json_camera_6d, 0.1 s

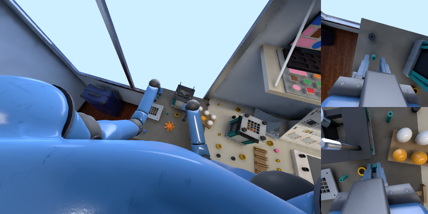R 212 32 858, 9 18 98, 94 31 -14, 15. L -23 -116 950, 8 17 98, 96 24 -12, 32. Base. Camera 872, 0 -45 -89
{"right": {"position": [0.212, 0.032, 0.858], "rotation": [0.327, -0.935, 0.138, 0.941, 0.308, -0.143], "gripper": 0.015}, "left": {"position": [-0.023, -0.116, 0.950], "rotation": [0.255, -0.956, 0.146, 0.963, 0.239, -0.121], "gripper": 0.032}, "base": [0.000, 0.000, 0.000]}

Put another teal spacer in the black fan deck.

{"right": {"position": [0.217, 0.019, 0.849], "rotation": [0.368, -0.920, 0.132, 0.924, 0.346, -0.163], "gripper": 0.000}, "left": {"position": [-0.022, -0.115, 0.953], "rotation": [0.255, -0.955, 0.148, 0.964, 0.239, -0.119], "gripper": 0.032}, "base": [0.000, 0.000, 0.000]}
